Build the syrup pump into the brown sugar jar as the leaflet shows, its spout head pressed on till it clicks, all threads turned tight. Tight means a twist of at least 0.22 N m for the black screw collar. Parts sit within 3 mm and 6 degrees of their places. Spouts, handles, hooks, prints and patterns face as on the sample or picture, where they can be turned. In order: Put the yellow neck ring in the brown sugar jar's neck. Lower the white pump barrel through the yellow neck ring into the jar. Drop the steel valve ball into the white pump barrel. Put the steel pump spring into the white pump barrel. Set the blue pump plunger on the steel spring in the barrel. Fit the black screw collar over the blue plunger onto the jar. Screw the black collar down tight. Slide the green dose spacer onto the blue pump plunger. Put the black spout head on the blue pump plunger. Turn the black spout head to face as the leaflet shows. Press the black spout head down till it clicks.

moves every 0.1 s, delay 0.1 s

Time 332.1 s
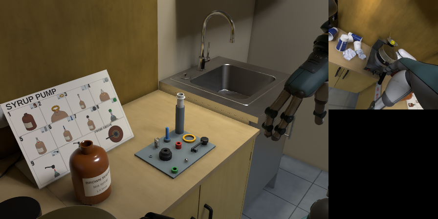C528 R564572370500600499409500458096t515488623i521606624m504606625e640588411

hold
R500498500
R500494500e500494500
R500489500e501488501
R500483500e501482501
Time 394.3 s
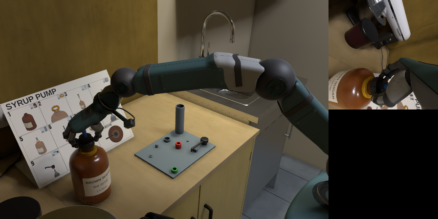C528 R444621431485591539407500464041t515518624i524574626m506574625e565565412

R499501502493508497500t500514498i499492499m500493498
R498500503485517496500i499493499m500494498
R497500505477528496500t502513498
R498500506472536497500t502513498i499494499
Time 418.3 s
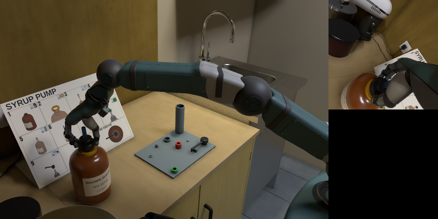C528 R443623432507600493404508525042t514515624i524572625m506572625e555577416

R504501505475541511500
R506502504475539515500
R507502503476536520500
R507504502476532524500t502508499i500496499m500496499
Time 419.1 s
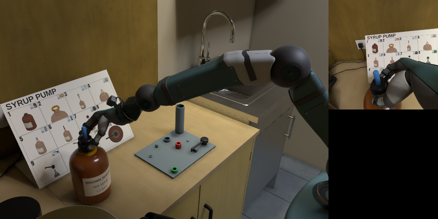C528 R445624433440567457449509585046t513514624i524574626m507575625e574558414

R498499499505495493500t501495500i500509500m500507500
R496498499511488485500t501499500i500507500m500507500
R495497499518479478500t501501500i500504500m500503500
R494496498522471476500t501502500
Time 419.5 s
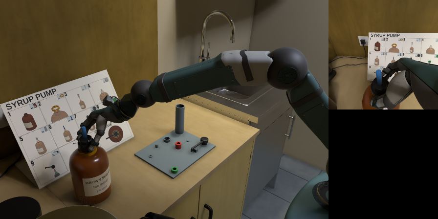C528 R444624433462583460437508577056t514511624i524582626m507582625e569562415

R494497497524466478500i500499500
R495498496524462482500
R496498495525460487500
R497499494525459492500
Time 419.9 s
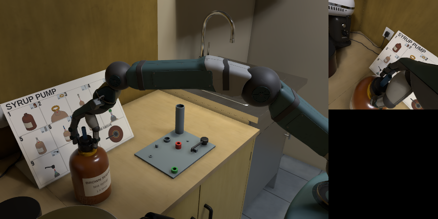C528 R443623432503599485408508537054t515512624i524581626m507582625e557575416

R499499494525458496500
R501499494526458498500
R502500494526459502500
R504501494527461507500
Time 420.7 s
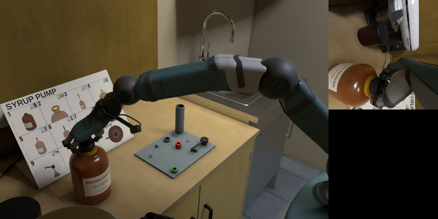C528 R444624431466576556420508441048t515515624i524577626m507578625e569561410

R503501499511491508500t500499500i500494500m500496501
R500501500504497503500i500497500m500496501
Ri500499500m500495500
Rm500494500
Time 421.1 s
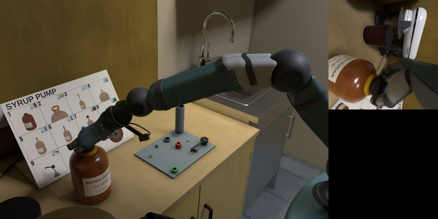C528 R444624431456567560424509436046t515514624i524575626m507574626e572559410

R500500501499501499500t500504500i500496499m500498499
R499499501493506494500t500508499i500494499m500497498
R497498502485512488500t500512499i499493499m500495498
R495497503477521485500t501511499m500494498
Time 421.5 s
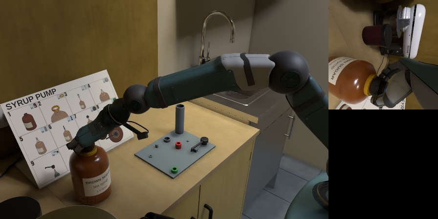C528 R444624431467576556420509441043t515515624i524573626m507573625e568562410

R495497504472529484500t501511499i499493499m499494499
R495498506470535487500
R496498506471539491500
R498498506472540495500m500495499
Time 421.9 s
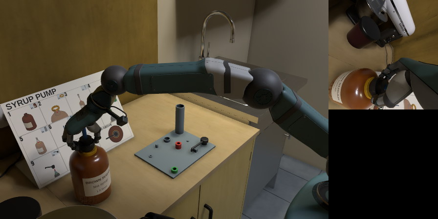C528 R443623431500596530403508475042t514515624i524572626m506572625e559571413

R499500506474541499500
R501500506475542503500
R503500506475542507500
R504501505475541511500
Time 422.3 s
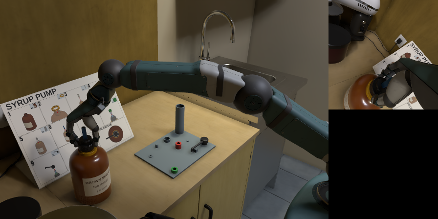C528 R443623432505599488406508532041t514515624i524572626m506572625e555577416

R505502504476539515500
R506503503475536520500t503511498i499495499
R507503502476533524500t502509499i499497499m500496499
R507504501479525524500t501503500i500499500m500499500
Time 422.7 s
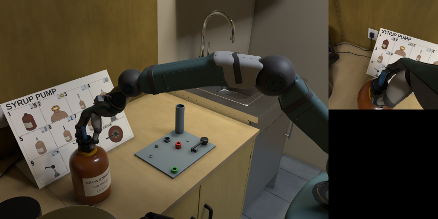C528 R444624433467586461434508575042t514515624i524572626m506572625e566564416

R505503500485517520500t500499500i500501500m500501500
R503502499492508512500t500497500i500503500m500502500
R501501499498502503500t501495500i500505500m500504500
R498500499505495493500t501495500i500509500m500508500
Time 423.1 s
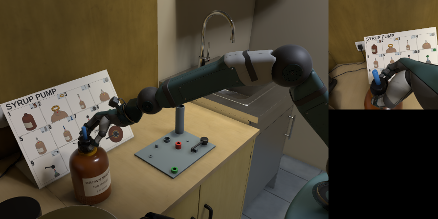C528 R445624433440567457449509585049t513512624i524575626m506576625e574558414

R496498499511488485500t501499500i500506500m500508500
R494497498518479478500t501502500m500504500
R494496498522471476500m501500500
R494497497524466478500m500499500
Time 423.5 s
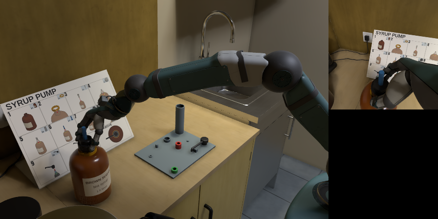C528 R444624433474590464429508570055t515512624i524581626m506582625e566565416

R495498496524462482500m500499500
R497498495525460487500
R498499494525459491500
R499499494525458495500
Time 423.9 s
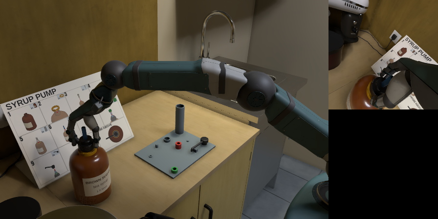C528 R443624432507600494403508523054t515512624i524581626m506582625e555577416

R500500494526458499500
R502500494526459503500
R504500494527461507500
R505502495529463512500
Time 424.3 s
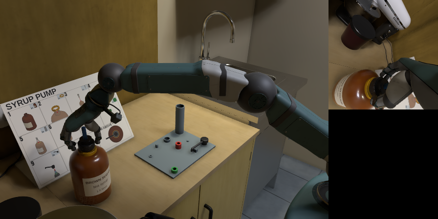C528 R443624431496593536406508467054t515512624i524581626m506581625e559571413

R506503495530467515500t500505500i500495500m500495500
R506502497526475516500
R505502498520483514500t500505500i500495500m500495500
R503502499511491508500t500499500i500494500m500495500
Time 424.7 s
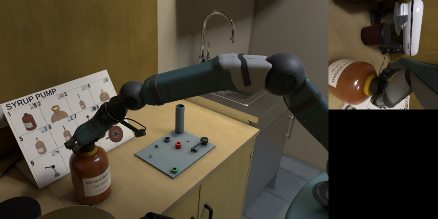C528 R444624431463572558421508439047t515515624i524577626m506577625e569561410

R501501499504497503500i500494500m500495500
Rt500500499i500499500m501500500
Rt500506499i500498499m500500499
R500500501499501499500t501512499i499496499m500498499
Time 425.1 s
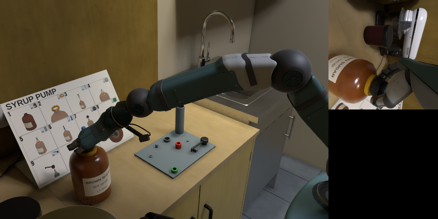C528 R444624431456566560424509435045t515515624i524575626m507575625e572559410

R498500501494504495500t501519497i499491498m499493498
R497500501489508491500t502526494i499487497m499488497
R496499502484514488500t502526494i499487497
R496498502480519487500t503527494i499486497m500489497
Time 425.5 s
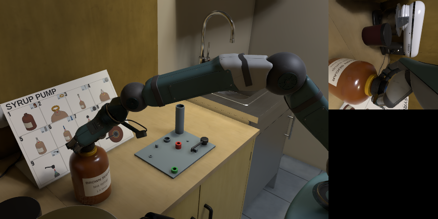C528 R444624431467576556420509441041t515517624i524574625m506573624e569561410

R495499503478523488500
R496499504478525489500
R496500504479527492500
R497500504480528494500
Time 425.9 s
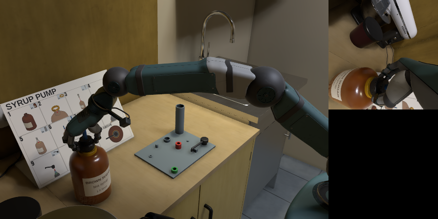C528 R443624431499595531404508473040t515517624i525572625m506572624e558573413

R498500504481528497500
R498501504482529498500
R500501505482530500500
R500501504482530502500
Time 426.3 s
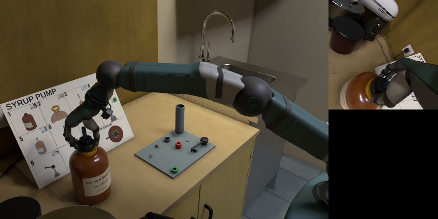C528 R443624432509600502401509513040t515517624i525572625m506572624e555578416

R501501504483529504500
R502502504483529506500
R503502503483529508500
R503502503483528510500
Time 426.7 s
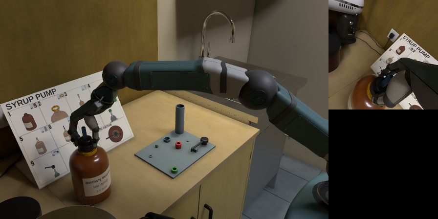C528 R444624432498598479412508546040t514517624i525572625m506572624e558574416

R504503503483527513500
R505503503482526515500t508527494i497489498
R505504502482524517500
R505505502483521519500t512527494m499487497
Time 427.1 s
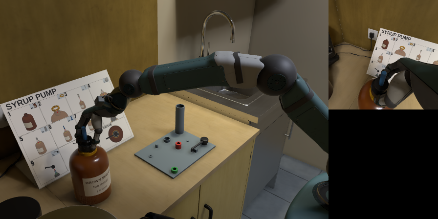C528 R444624432463584460436508576040t508518623i525572626m507574625e569562415

R504506502486517518500t514526494
R503506503489512515500
R501504503494507509500t514526494i498487497
R500503503t510520496i498490497m499490497
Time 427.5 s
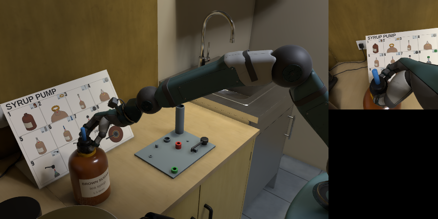C528 R445624432439567457448508585040t511518624i524573626m507573625e574558414

R499502503499501500500t502507499i499496499m500497499
Rt498499500i500501500m500502500
R500501502t498498500i500504501m500504501
Rt499497500i500506501m500506501
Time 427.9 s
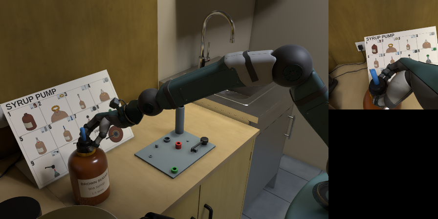C528 R445624432439566457449509586044t510515624i524575626m507574624e574558414

Rt502495500i500508500m499510501
R499500501501499498500t504497500i500505499m499506500
R498498500506494492500t504499500
R496497499511488485500
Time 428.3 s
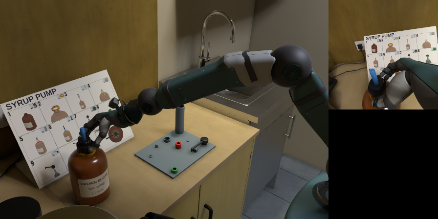C528 R444624433444571457447509584056t514511624i524582625m506582625e573558414

R494497498518480479500t501501500m500499500
R493496498523471476500
R494496497525465478500
R495498496524463482500
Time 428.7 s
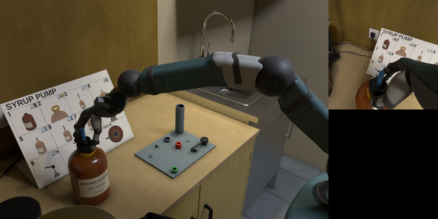C528 R443624433485594469421507561055t514512624i524582625m506581625e563568416

R497498495524460487500i500499500
R498499494525459491500
R499499494525458495500
R500500494526458499500
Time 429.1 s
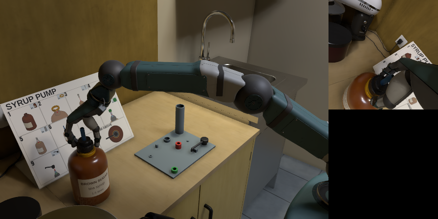C528 R443624432508600500402508516054t514512624i524581625m506581625e556577416

R502500494526459503500
R504500494528461507500
R505501495529464511500
R506503495530467515500
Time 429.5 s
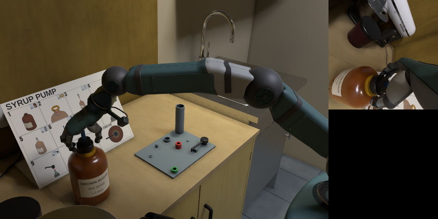C528 R443624431491591540408508461054t514512624i524581625m506581625e560571413

R506503496526475516500
R505502498520483514500
R503501499511491508500
R501501500504497503500
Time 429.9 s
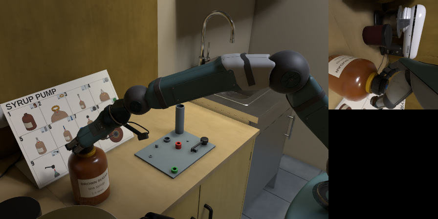C528 R444624431457567560424509436054t514512624i524581625m506581625e571559410

hold
hold
R501494498
R503488495
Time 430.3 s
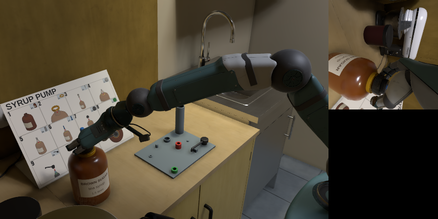C528 R444623430456567560424509435054t514512624i524581625m506581625e572559409

R506481492500499500500
R507477491
R507475490500498500500
R508476491
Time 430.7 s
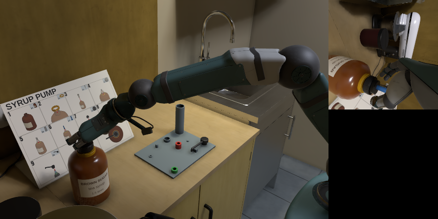C528 R447614427455567559425509434054t514512624i524581625m506581625e576555408

R508483494
R508492497
R509499499
R511502501
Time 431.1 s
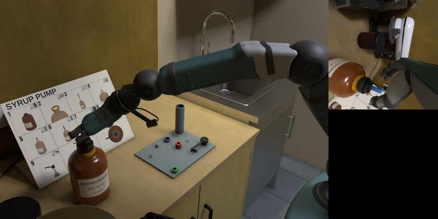C528 R450610425455567559426509433054t514512624i524581625m506581625e580553407

R508502501
hold
hold
hold
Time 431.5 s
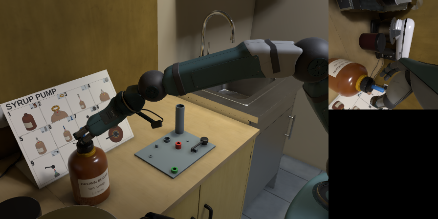C528 R452610425455567559426509434054t514512624i524581625m506581625e582552407

hold
Rt501498501i499504501m500495498
Rt500490501i496512501m499482489
Rt500482500i494519499m499469472
Rt500480498i493519497m500470459
Rt501486498m501484466
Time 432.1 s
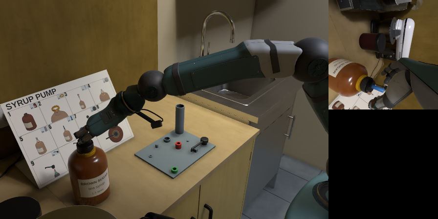C528 R452610425455567559426509434062t515499625i519597626m505554604e582552407

Rm501495480
Rm500499491
Rt500499500
hold
